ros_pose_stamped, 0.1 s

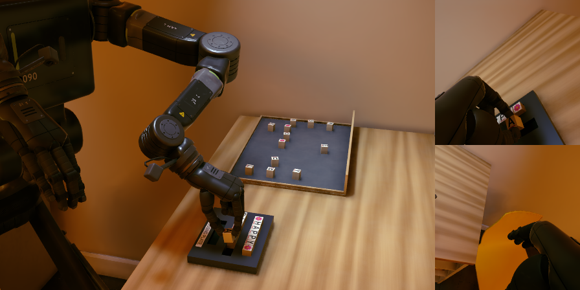R 413 -252 244, 0 0 -100, 100 0 0, 96, tips 15 -12 123, 21 106 124, 4 106 125, -13 107 122, -28 104 102. L 541 39 60, 18 6 -98, -92 -34 -19, 6, tips 15 -31 124, 16 -58 126, 7 -45 63, -10 -43 56, -22 -42 51. Base. Camera 1027 -663 619, -54 74 -41, 81 59 0
right_pose: {position: {x: 0.4132, y: -0.2515, z: 0.2443}, orientation: {x: -0.707, y: -0.707, z: 0.001, w: 0.001}}
right_gripper: {position: 0.0960}
right_thumb: {thumb_x: 0.0150, thumb_y: -0.0120, thumb_z: 0.1231}
right_index: {index_x: 0.0211, index_y: 0.1056, index_z: 0.1242}
right_middle: {middle_x: 0.0040, middle_y: 0.1063, middle_z: 0.1253}
right_ring: {ring_x: -0.0125, ring_y: 0.1067, ring_z: 0.1216}
right_little: {little_x: -0.0281, little_y: 0.1044, little_z: 0.1022}
left_pose: {position: {x: 0.5410, y: 0.0389, z: 0.0604}, orientation: {x: -0.817, y: 0.568, z: -0.055, w: 0.077}}
left_gripper: {position: 0.0058}
left_thumb: {thumb_x: 0.0152, thumb_y: -0.0306, thumb_z: 0.1242}
left_index: {index_x: 0.0160, index_y: -0.0580, index_z: 0.1256}
left_middle: {middle_x: 0.0068, middle_y: -0.0447, middle_z: 0.0633}
left_ring: {ring_x: -0.0100, ring_y: -0.0432, ring_z: 0.0559}
left_little: {little_x: -0.0218, little_y: -0.0416, little_z: 0.0512}
base: {forward: 0.0000, left: 0.0000, turn_left: 0.000}

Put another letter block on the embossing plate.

right_pose: {position: {x: 0.4132, y: -0.2514, z: 0.2444}, orientation: {x: -0.707, y: -0.707, z: 0.002, w: 0.000}}
left_pose: {position: {x: 0.5409, y: 0.0389, z: 0.0604}, orientation: {x: -0.817, y: 0.568, z: -0.055, w: 0.077}}
left_gripper: {position: 0.0000}
left_thumb: {thumb_x: 0.0172, thumb_y: -0.0455, thumb_z: 0.1192}
left_index: {index_x: 0.0179, index_y: -0.0446, index_z: 0.1207}
left_middle: {middle_x: 0.0068, middle_y: -0.0447, middle_z: 0.0631}
left_ring: {ring_x: -0.0102, ring_y: -0.0434, ring_z: 0.0557}
left_little: {little_x: -0.0217, little_y: -0.0416, little_z: 0.0504}
base: {forward: 0.0001, left: -0.0002, turn_left: 0.000}
